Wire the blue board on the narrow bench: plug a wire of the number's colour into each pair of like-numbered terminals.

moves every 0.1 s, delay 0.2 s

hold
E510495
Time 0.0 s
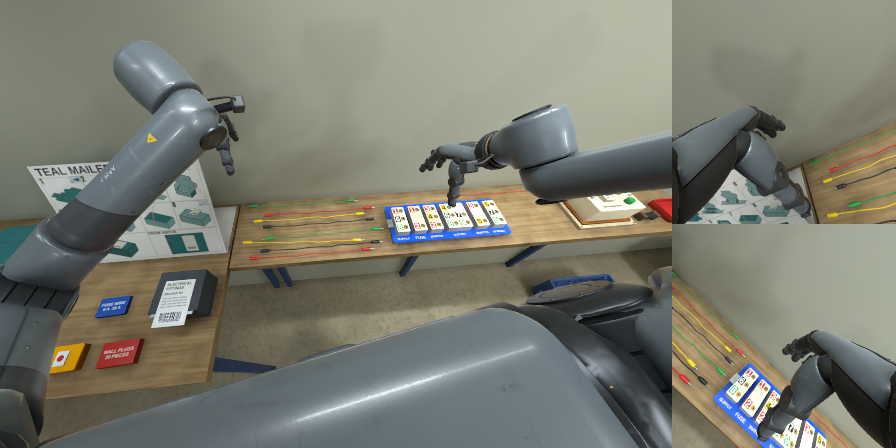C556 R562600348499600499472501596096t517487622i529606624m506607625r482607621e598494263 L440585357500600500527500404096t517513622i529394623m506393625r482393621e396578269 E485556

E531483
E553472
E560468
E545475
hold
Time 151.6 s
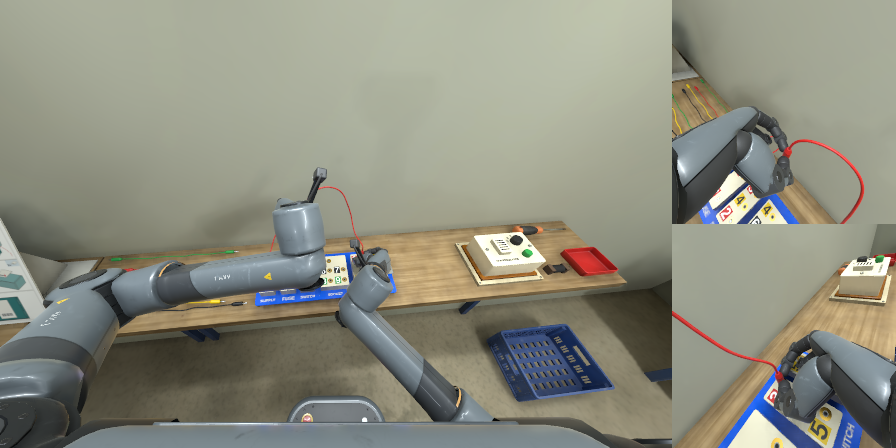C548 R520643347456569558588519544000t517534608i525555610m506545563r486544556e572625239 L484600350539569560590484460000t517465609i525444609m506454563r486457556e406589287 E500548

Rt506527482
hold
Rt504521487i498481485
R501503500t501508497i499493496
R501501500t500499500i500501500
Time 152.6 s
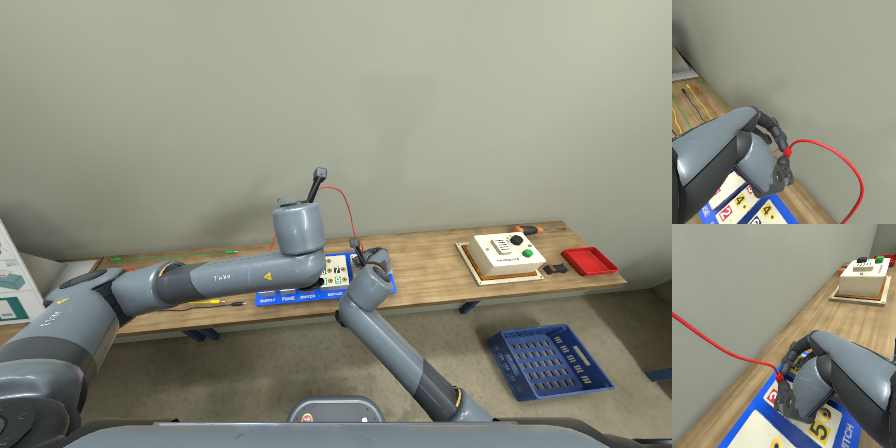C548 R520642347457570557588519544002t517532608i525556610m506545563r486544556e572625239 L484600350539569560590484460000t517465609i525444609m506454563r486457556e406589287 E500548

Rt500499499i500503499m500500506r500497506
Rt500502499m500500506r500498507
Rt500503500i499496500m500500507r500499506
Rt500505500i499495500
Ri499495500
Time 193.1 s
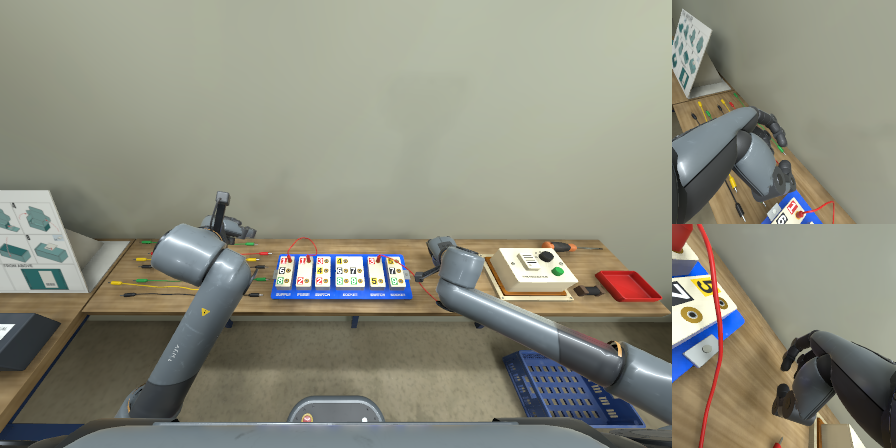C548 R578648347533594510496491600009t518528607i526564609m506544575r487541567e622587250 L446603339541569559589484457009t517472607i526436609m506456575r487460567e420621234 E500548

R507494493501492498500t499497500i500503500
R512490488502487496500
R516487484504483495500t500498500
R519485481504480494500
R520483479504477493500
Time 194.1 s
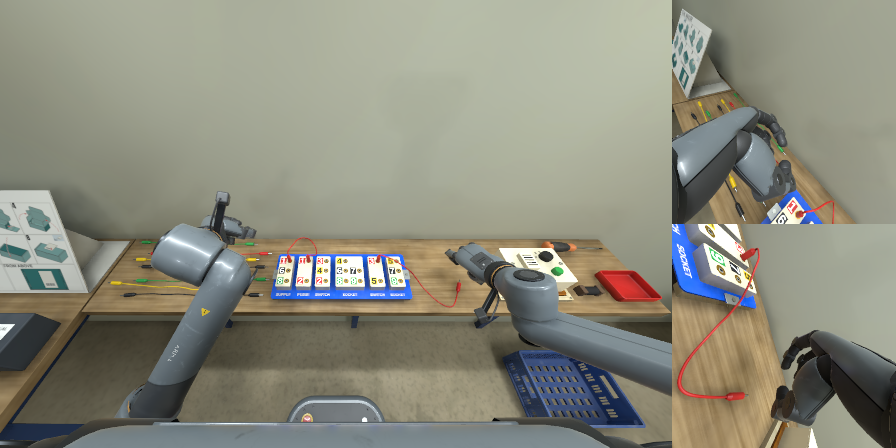C548 R591637335535586536448486584013t517526607i526567609m506544575r487541567e631552235 L446603339541569559589484457009t517472607i526436609m506456575r487460567e420621234 E500548

Re500497497
hold
hold
R500505500502501498500
R500510499505502496500t500502500i500498500m500500498r500500499
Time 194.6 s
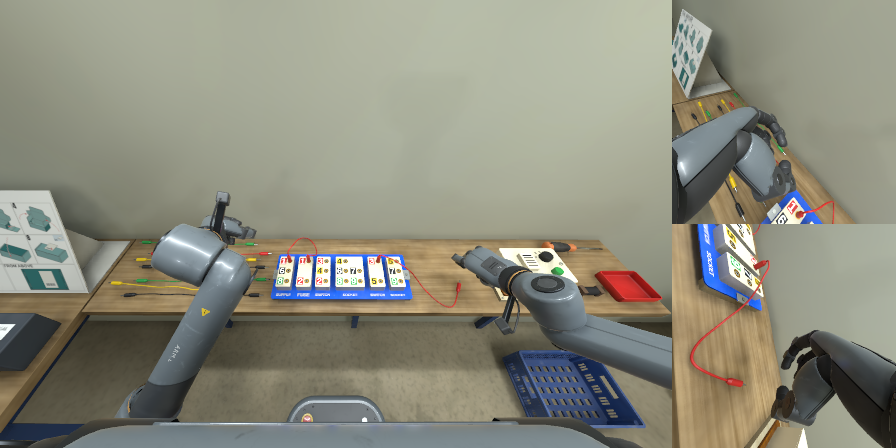C548 R594636333534585541440486579013t517526607i526567609m506544575r487541567e631548232 L446603339541569559589484457009t517472607i526436609m506456575r487460567e420621234 E500548

R499517499508503493500t500500501i500500501m500501500r500499500
R498525498509503491500m500500501e496547489
R496531498510503491500m500500501e492552490
R496534498509503492500e487553489
R497528499506502495500i500500499r500501500
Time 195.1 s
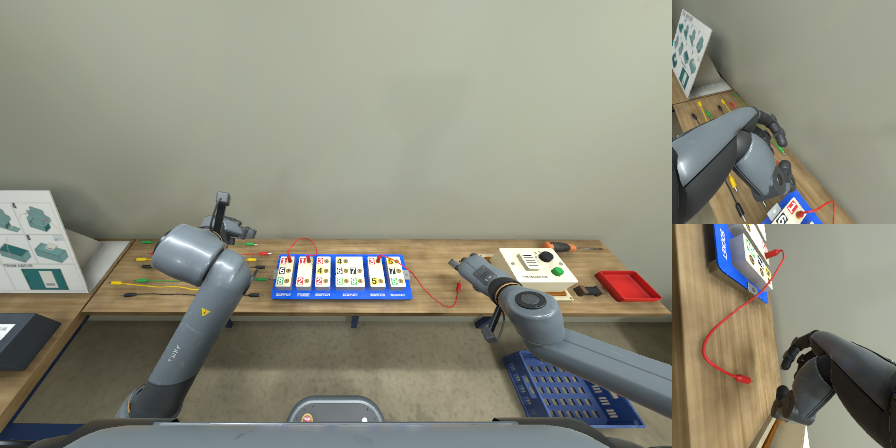C548 R594642332543577548441484579013t517526608i526566609m506544575r487540567e630562228 L446603339541569559589484457009t517472607i526436609m506456575r487460567e420621234 E500548

R498519499
R499510500
R500503500
hold
hold
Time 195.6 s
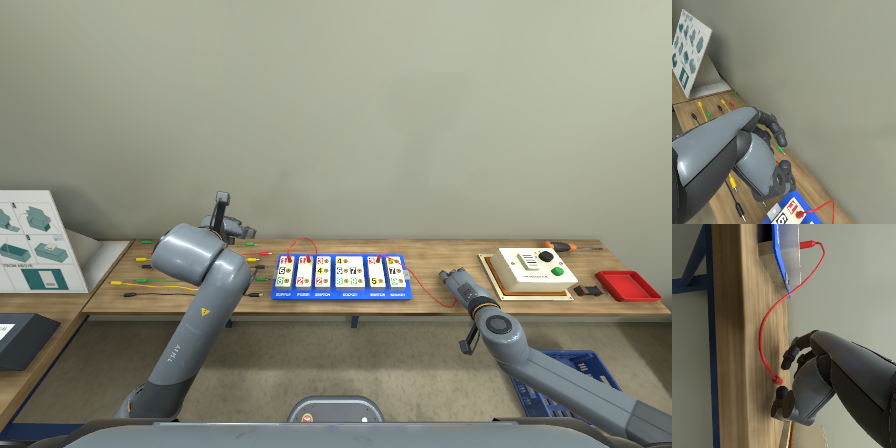C548 R593654332550568553442481579013t517526608i526567609m506544575r487541567e625579225 L446603339541569559589484457009t517472607i526436609m506456575r487460567e420621234 E500548

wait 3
R501500500
hold
R501499500500500499500
R500499500
hold
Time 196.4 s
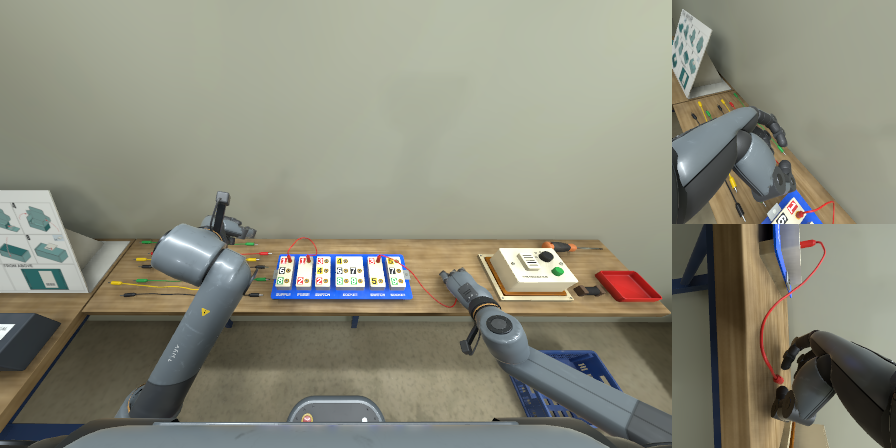C548 R593654332550569553442481579013t517526608i526567609m506544575r487541567e625579225 L446603339541569559589484457009t517472607i526436609m506456575r487460567e420621234 E500548

R500501500
R500502500
R500503500
R500503500
R500503500
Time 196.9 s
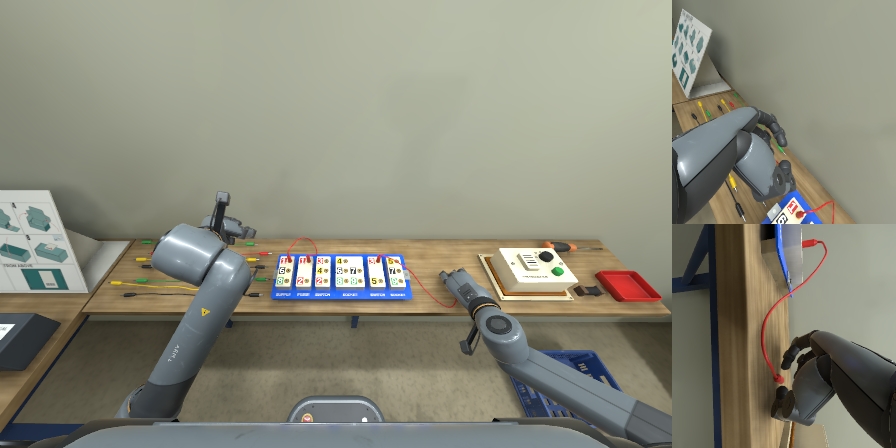C548 R593655332551568553442481579013t517526608i526567609m506544575r487541567e625579225 L446603339541569559589484457009t517472607i526436609m506456575r487460567e420621234 E500548

R499503500
R500503500t500505499i499495500
hold
R500502500t501505500
Ri500495500
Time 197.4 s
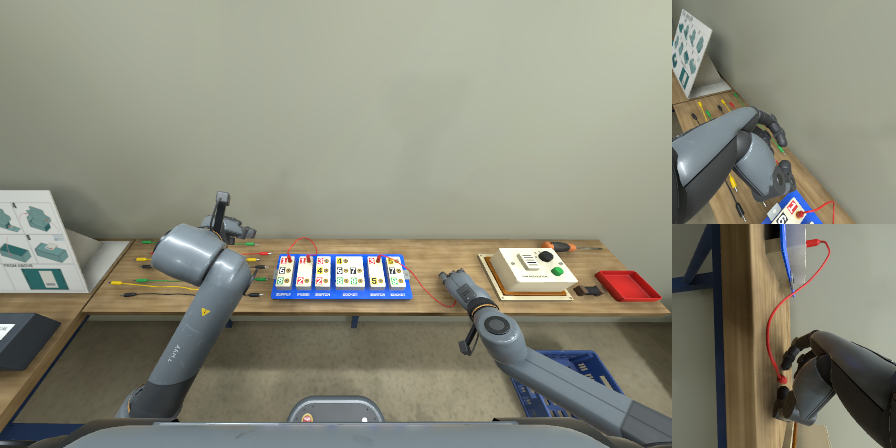C548 R593656332551568553442481579010t516528608i526564609m506544575r487541567e625581225 L446603340541569559589484457009t517472607i526436609m506456575r487460567e420621234 E500548

hold
Rt500501500i499495500
Rt500502500i499495500
Rt500503500
Rt500503500i499495500
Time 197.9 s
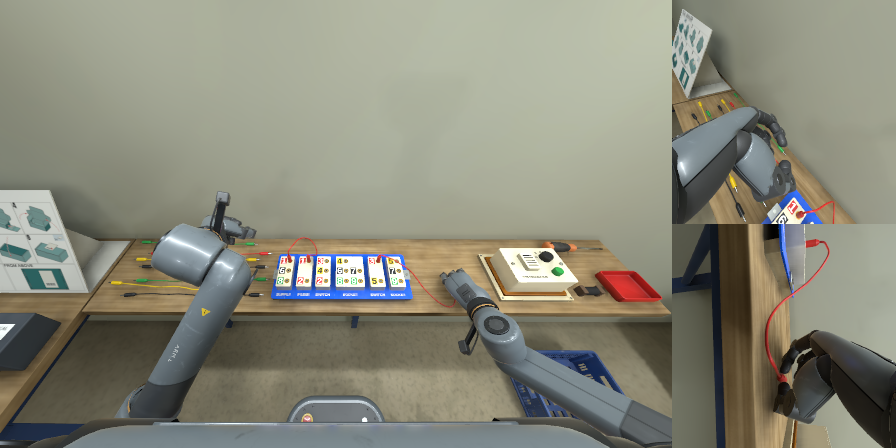C548 R593656333551568553442481579003t517532608i525559609m506544575r487541567e625581225 L446603339541569559589484457009t517472607i526436609m506456575r487460567e420621234 E500548

Rt500501500i500500501
Rt501502498i500497498m500500499r500500499
Rt501505497i499494497m500500497r500500497
R502504499t501508496i499491495
Ri499492496m500500497r500500497
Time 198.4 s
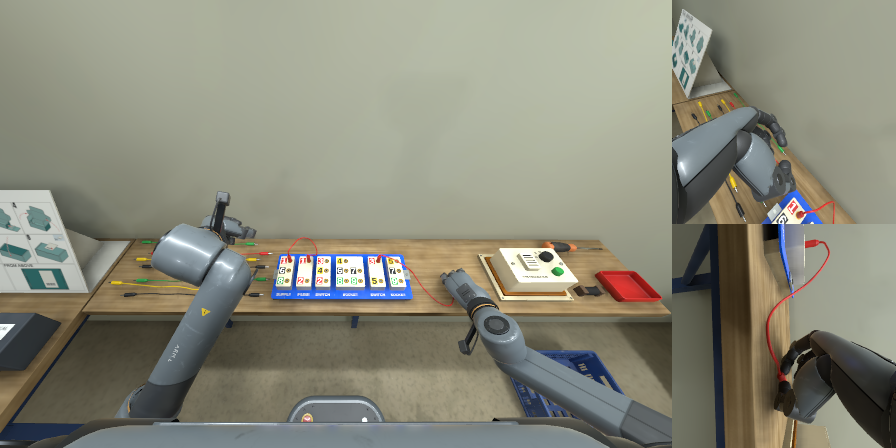C548 R593656333550568553442481579000t517534607i525557609m506544574r487541566e625581225 L446603339541569559589484457009t517472607i526436609m506456575r487460567e420621234 E500548

Rt501508497i499492496m500500497r500500497
Rm500500497r500500497
Ri499491496m500500497r500500497
Rm500500497r500500497
hold
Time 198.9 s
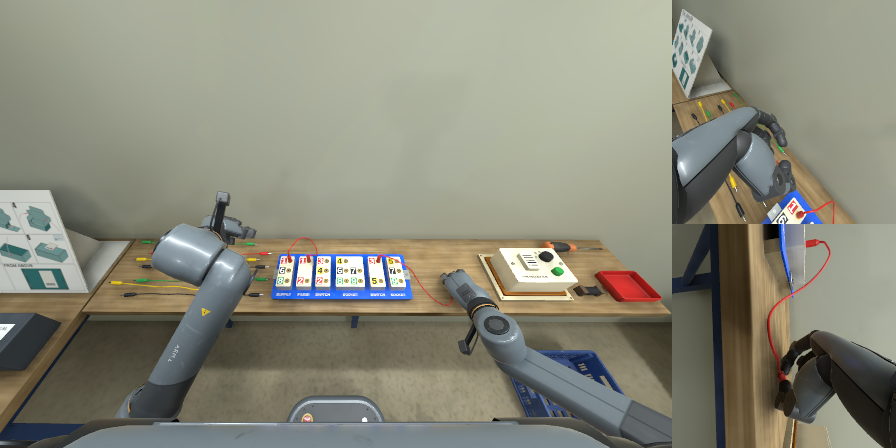C548 R593656333550568553442481579000t517535607i525556608m506544569r487541561e625581225 L446603339541569559589484457009t517472607i526436609m506456575r487460567e420621234 E500548

R501499499t503514493i499485491m500500497r500501498
R501491499t504522487i498479484 L501499501
R502478500i498479483m500501498r500501499 L502499501500501500500
R501466500t504520489i499481486m500501498r500501498 L501500501
R499460500500500501500t503516493i499484490m500500497r500501498e511463504 L500500501
